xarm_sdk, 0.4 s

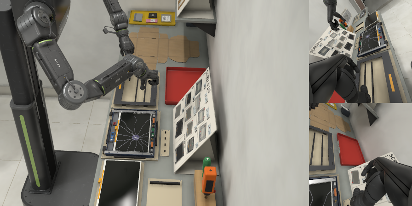R 498 -97 221, 1 0 -100, 69 72 1, 20, tips 14 17 91, 14 61 91, 5 37 62, -8 34 55, -18 33 50. L 356 200 168, 0 0 -100, -51 86 0, 20, tips 14 -17 90, 14 -62 92, 5 -37 62, -8 -33 56, -18 -33 50. Base. Camera 585 -1557 1340, -3 77 -64, 100 6 2
right.set_servo_cartesian([497.6, -97.4, 220.8, 179.5, 0.4, 136.0])
right.set_gripper_position(209)
right.move_thumb(13.6, 16.8, 90.7)
right.move_index(13.7, 61.5, 91.3)
right.move_middle(5.1, 36.8, 62.2)
right.move_ring(-8.4, 34.0, 55.4)
right.move_little(-18.2, 33.0, 49.8)
left.set_servo_cartesian([356.3, 200.1, 167.5, 179.8, -0.2, -149.5])
left.set_gripper_position(211)
left.move_thumb(13.5, -16.8, 90.4)
left.move_index(13.5, -62.2, 92.0)
left.move_middle(4.9, -36.6, 61.9)
left.move_ring(-8.5, -33.4, 55.7)
left.move_little(-18.2, -33.0, 50.0)
base.move(0.0, 0.0, 0.0)

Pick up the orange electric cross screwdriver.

right.set_servo_cartesian([529.9, -150.0, 240.4, 179.8, -0.1, 116.9])
right.set_gripper_position(211)
right.move_thumb(13.6, 16.2, 90.8)
right.move_index(13.3, 61.5, 91.3)
right.move_middle(5.1, 36.8, 61.8)
right.move_ring(-8.5, 34.0, 54.8)
right.move_little(-17.8, 33.1, 49.6)
left.set_servo_cartesian([356.4, 200.0, 168.0, 179.8, -0.1, -149.5])
left.set_gripper_position(213)
left.move_thumb(13.2, -17.3, 90.4)
left.move_index(13.2, -62.3, 91.9)
left.move_middle(5.0, -36.7, 61.7)
left.move_ring(-8.5, -33.7, 55.3)
left.move_little(-18.0, -33.0, 50.1)
base.move(0.2, -0.1, 0.0)
